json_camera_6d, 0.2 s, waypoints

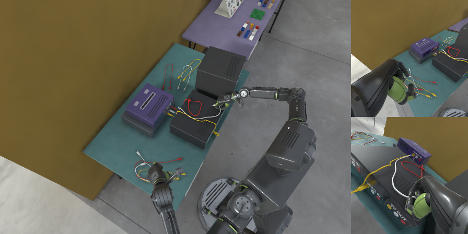R 312 -56 1509, -18 60 78, -97 -24 -4, 0, tips 17 39 105, 20 49 106, 7 45 63, -11 43 56, -22 42 51. L -49 250 982, 30 20 93, 70 62 -36, 11, tips 18 -28 106, 17 -66 108, 7 -43 74, -10 -40 66, -21 -40 59. Base. Camera 1391, 0 -51 -86
{"right": {"position": [0.312, -0.056, 1.509], "rotation": [-0.159, 0.762, -0.627, -0.971, -0.236, -0.041], "gripper": 0.000, "thumb": [0.017, 0.039, 0.105], "index": [0.020, 0.049, 0.106], "middle": [0.007, 0.045, 0.063], "ring": [-0.011, 0.043, 0.056], "little": [-0.022, 0.042, 0.051]}, "left": {"position": [-0.049, 0.250, 0.982], "rotation": [0.648, -0.761, -0.043, 0.700, 0.616, -0.361], "gripper": 0.011, "thumb": [0.018, -0.028, 0.106], "index": [0.017, -0.066, 0.108], "middle": [0.007, -0.043, 0.074], "ring": [-0.010, -0.040, 0.066], "little": [-0.021, -0.040, 0.059]}, "base": [0.000, 0.000, 0.000]}

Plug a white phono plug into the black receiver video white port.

{"right": {"position": [0.300, -0.050, 1.508], "rotation": [-0.185, 0.760, -0.623, -0.975, -0.222, 0.019], "gripper": 0.000, "thumb": [0.020, 0.057, 0.095], "index": [0.023, 0.033, 0.094], "middle": [0.007, 0.044, 0.064], "ring": [-0.011, 0.044, 0.056], "little": [-0.021, 0.041, 0.052]}, "left": {"position": [-0.050, 0.250, 0.983], "rotation": [0.646, -0.762, -0.042, 0.703, 0.616, -0.356], "gripper": 0.011, "thumb": [0.018, -0.028, 0.106], "index": [0.017, -0.066, 0.107], "middle": [0.007, -0.043, 0.074], "ring": [-0.010, -0.040, 0.066], "little": [-0.022, -0.040, 0.059]}, "base": [0.000, 0.000, 0.000]}
